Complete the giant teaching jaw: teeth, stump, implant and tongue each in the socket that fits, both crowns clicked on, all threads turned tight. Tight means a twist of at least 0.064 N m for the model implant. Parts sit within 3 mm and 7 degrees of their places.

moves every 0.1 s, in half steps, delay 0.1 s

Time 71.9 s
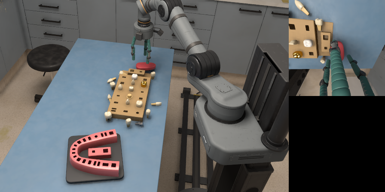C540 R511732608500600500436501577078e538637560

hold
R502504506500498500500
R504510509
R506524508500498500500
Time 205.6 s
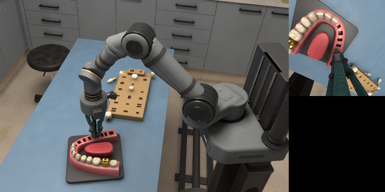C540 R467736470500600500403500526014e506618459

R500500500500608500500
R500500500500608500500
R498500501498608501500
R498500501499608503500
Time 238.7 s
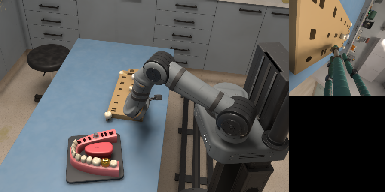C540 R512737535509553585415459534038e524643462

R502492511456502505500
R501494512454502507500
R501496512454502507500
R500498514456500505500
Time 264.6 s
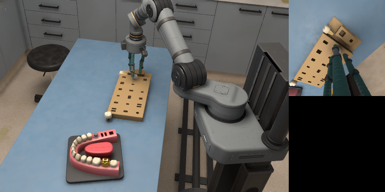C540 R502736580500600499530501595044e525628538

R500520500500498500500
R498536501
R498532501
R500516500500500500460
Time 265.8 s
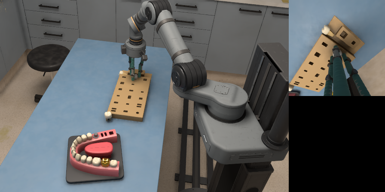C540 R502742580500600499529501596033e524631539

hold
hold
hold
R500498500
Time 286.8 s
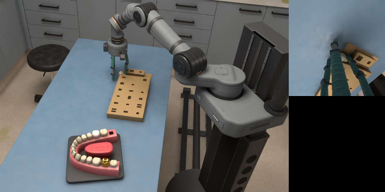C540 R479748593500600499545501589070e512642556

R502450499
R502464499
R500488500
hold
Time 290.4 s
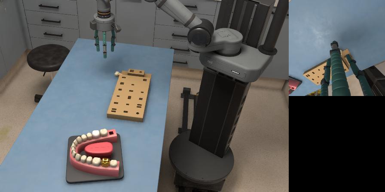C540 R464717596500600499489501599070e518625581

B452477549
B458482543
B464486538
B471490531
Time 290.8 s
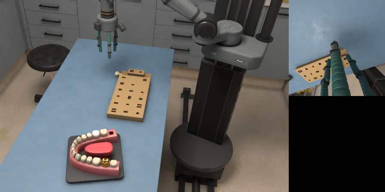C540 R468717596500600499475501597070e523625589

B477492523
B484495516
B492498508
hold
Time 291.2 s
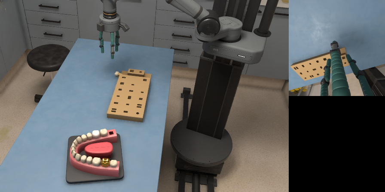C540 R471717596501600499469501595070e527625593

hold
hold
hold
R501500502500498500475
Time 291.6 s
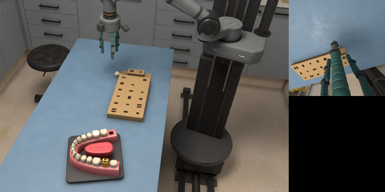C540 R471717595501600499469501595070e527625593

R500498500500484500500
R499496498501466497500
R500500500499450496500
R500506500498438494500
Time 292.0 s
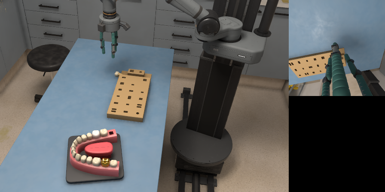C540 R471716595502600500453501588053e527625593

R499512503497428495500
R501516502497422495500
R501522502497422495500
R500526500496420493500
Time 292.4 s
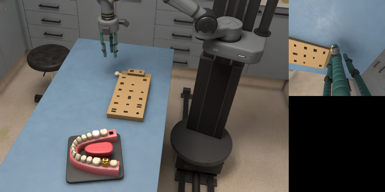C540 R471719595506600499414505551045e523626595

R501530502494422494500
R503536501492420496500
R504542499492420496500
R504546499492424496500
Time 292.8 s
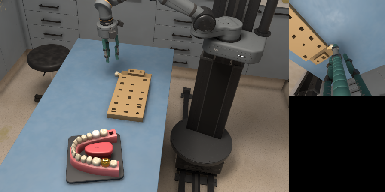C540 R472726595511599499401510494045e519630597

R503552501492430496500
R504554502492438496500
R506550501493452497500
R506542501494466499500
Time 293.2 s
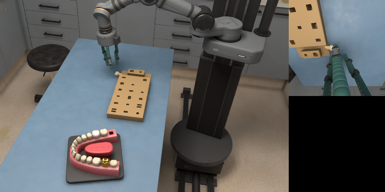C540 R473738596515599500416512447045e515636598

R504526499497482499500
hold
hold
R500500500500500500500
R500500500
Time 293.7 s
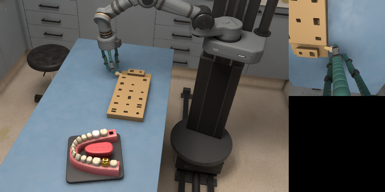C540 R473742596515599500423512437045e514639598

hold
hold
R503504498
R508508497497502499500
R508522497
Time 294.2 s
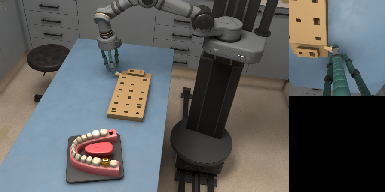C540 R474743596515599500423512437045e514639598

R504532499500500500500
R504528499
R502516499
hold
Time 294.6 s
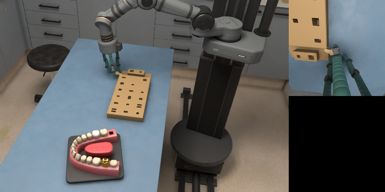C540 R475748595516599499423512437045e513642598

hold
hold
R500500500500500500485
hold
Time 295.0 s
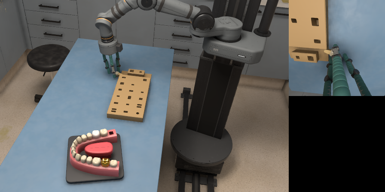C540 R475749595515599499423511437045e513642598

hold
hold
hold
R500500500500500500495
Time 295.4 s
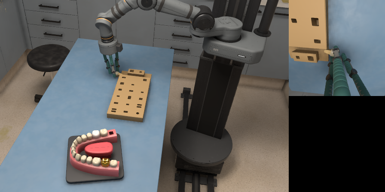C540 R475749595515599499423511438033e513642598

R500494500
R500482500
R500458500
R501428502
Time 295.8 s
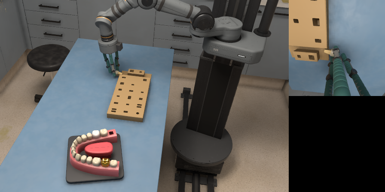C540 R475746595515599499423511437033e513641598

R503408501
R504402499
R502402499
R500404500
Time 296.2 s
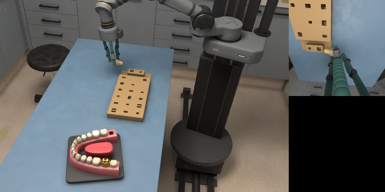C540 R475726595514599499423511438033e518630599

R503426501
R503464501
R500492500
hold
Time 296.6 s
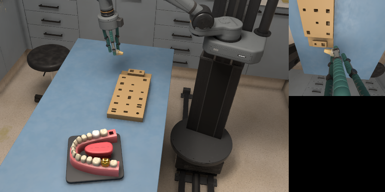C540 R475714595515599499423511437033e521624599

hold
hold
B501500500
B505501497
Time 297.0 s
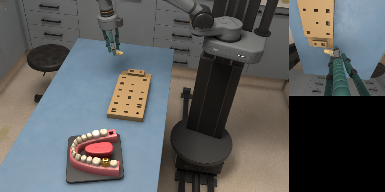C540 R475714595515599499423511437033e521625599

B511503493
B519506488
B527508483
B535510478
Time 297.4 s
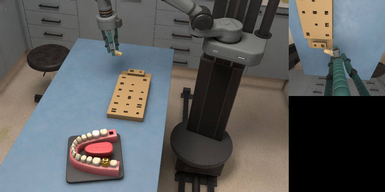C540 R474714593515599498421511439033e520625597

B542513473
B549516469
B554518466
B557521464
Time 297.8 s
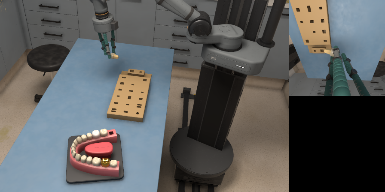C540 R470714586515599497416511446033e516625587

B560525461
B562528459
B563530458
B564532457
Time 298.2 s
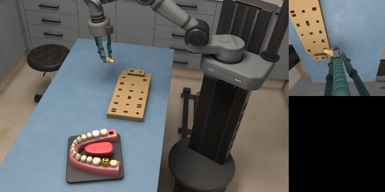C540 R465714576515599495411511456033e511625572

B563535457
B559536458
B556536460
B552536462
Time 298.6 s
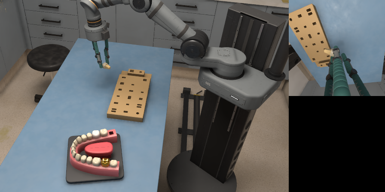C540 R463714565514599494406511468033e508625555

B547535465
B542532468
B536529471
B530526475
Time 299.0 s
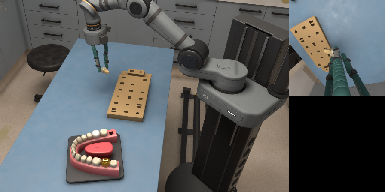C540 R463714556513599492403511478033e506625541

B524522480
B518517485
B512511490
B506505495
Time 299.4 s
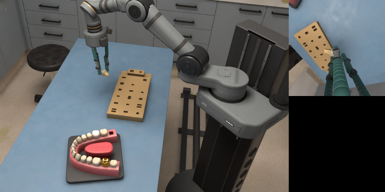C540 R464714551513599492402511484033e506625533

hold
hold
hold
hold
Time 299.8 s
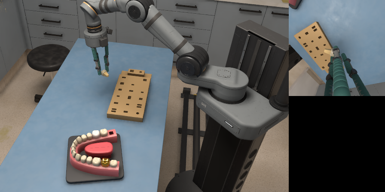C540 R464714552513599491402511484033e506625532

hold
B495496500
B485486499
B475475499
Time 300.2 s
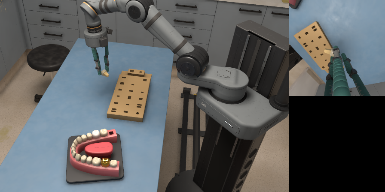C540 R464714552513599492402512484033e506625533

B470470499
B473473499
B483482499
hold
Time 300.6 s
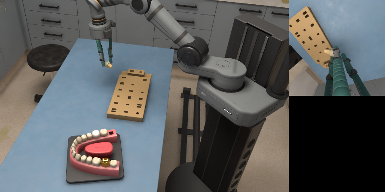C540 R467714571513599491402511484033e508625549

hold
hold
hold
hold
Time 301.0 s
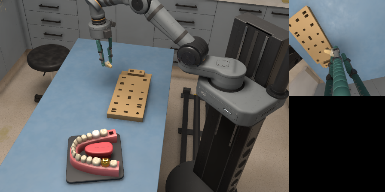C540 R466714570513599492402511484033e508625551

hold
hold
hold
hold
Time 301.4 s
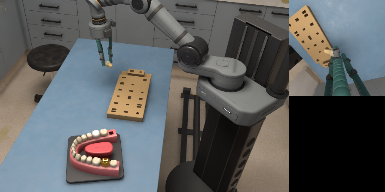C540 R466714570513599491402511484033e508625551

hold
R494494477502496506500
R488492450504490514500
R482502423507486517500
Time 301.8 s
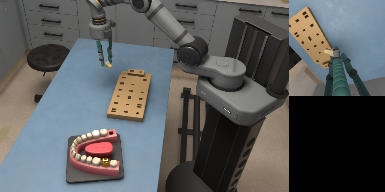C540 R466714568510599492402508482033e509623550

R477518405507486517500
R473536398508486519500
R474550395508484519500
R475564397508484519500
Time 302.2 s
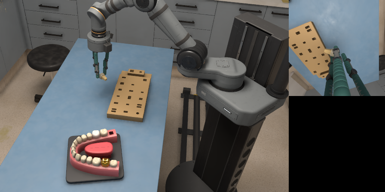C540 R461719547497600498404496472033e512615534

R476574406508486516500
R481580428507490514500
R486580450505492511500
R491570472504492509500
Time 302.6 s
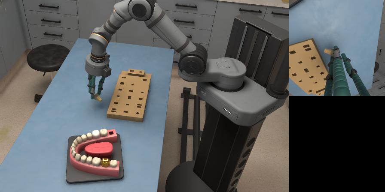C540 R457735529486599503408488463033e508617520

R497554488
R498530497501498504500
R498510501
hold
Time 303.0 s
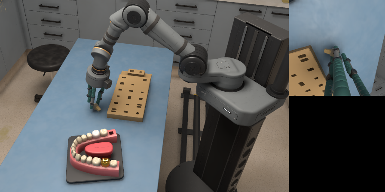C540 R456745526482598504410485460033e503623518

hold
R504480502498506497500
R508462504496516493500
R515456512491534489500
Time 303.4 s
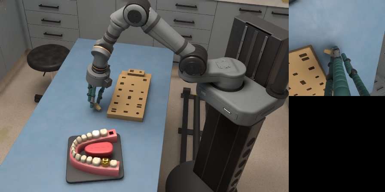C540 R456742527483598503408485463033e503622518

R521462517484550487500
R525468519482562483500
R525470519481568482500
R528474517480570480500
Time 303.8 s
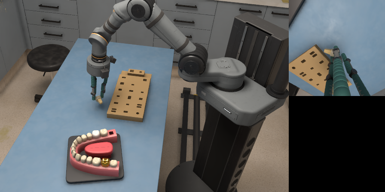C540 R461734530493600497400494502033e507618522

R531476518478570478500
R530480516480568477500
R529482514480568477500
R528484513480568477500
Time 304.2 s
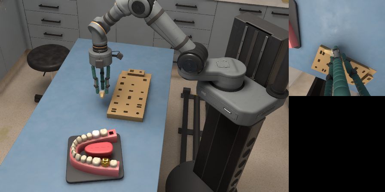C540 R467729534505598483415513551033e508619530

R528484513480566477500
R527486511480566477500
R526488509480566477500
R523490509477564477500
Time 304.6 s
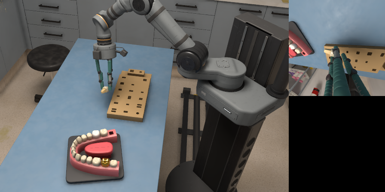C540 R473725536508594466454534582033e509620539

R523490509476564475500
R521490510476564475500
R519492507477562477500
R517494508476562475500
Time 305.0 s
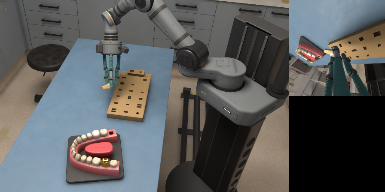C540 R477723538504585448503552585033e512622549

R514494507475560476500
R514494510473560477500
R514496510472560476500
R511496509472558476500
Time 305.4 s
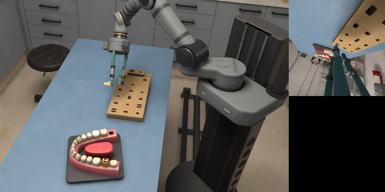C540 R480722540491574433548562562033e517624559

R508496512470556477500
R509498513470556479500
R509498513470556479500
R507498514467554479500
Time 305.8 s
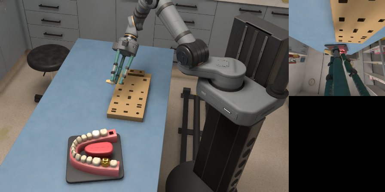C540 R482721542472561426577560520033e523627568

R506500516465552480500
R503502519466552482500
R503502519465552483500
R506502520463552484500
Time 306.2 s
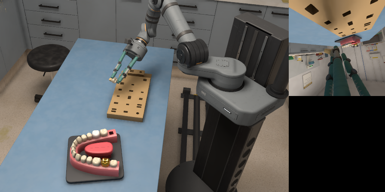C540 R483721546450548428584547473033e531631577

R506502523462552487500
R504502524462550487500
R505504526461548488500
R505504526462548489500
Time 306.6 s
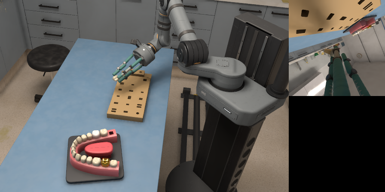C540 R484722551429535439570525432033e540637584

R504504528460548491500
R506506527460546493500
R507508529459546496500
R508508531457546497500
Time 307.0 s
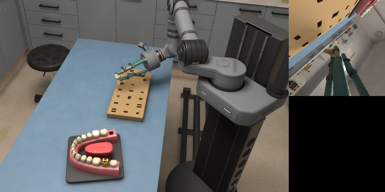C540 R485723557412524459541497409033e549645590

R509510532458546499500
R512512533460546501500
R513514530459544503500
R512514528462540504500
